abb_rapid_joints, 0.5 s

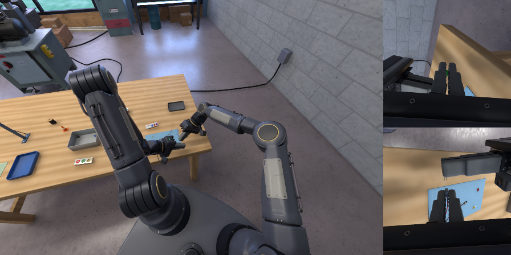R joints -21 86 39 54 -20 66 0, 393 267 867, -48 41 -78, -59 51 63, 4. L joints 39 36 -13 137 96 53 -96, 354 239 867, 65 -55 -52, -45 28 -85, 3. Torso joints 529. Camera 40 34 1534, 54 26 -80, 43 -90 0
T_ROB_R: MoveAbsJ [-21.2,86.4,38.8,54.5,-19.9,65.5,0.3], vmax, fine, tool0;
T_ROB_R: g_MoveTo 4.5;
T_ROB_L: MoveAbsJ [39.2,36.3,-13.1,137.4,96.2,53.5,-95.5], vmax, fine, tool0;
T_ROB_L: g_MoveTo 3.3;
Set_torso [529.2];

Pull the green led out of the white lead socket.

T_ROB_R: MoveAbsJ [-22.4,86.0,37.7,54.5,-21.1,65.4,0.4], vmax, fine, tool0;
T_ROB_R: g_MoveTo 0.2;
T_ROB_L: MoveAbsJ [38.7,24.5,-19.5,139.5,82.3,46.6,-83.9], vmax, fine, tool0;
T_ROB_L: g_MoveTo 0.4;
